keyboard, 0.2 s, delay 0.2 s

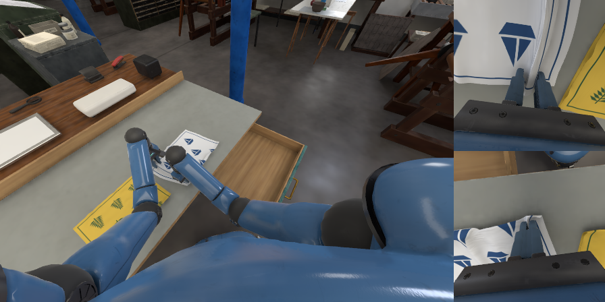R -199 702 317, -3 100 1, -48 0 -88, 2. L -376 702 408, 0 100 0, -47 0 -88, 21. Base. Head -11 55. Camera 1542, 0 82 57, 100 0 0

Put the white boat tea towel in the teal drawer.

R> x1 L> a2 r1 s4 z6
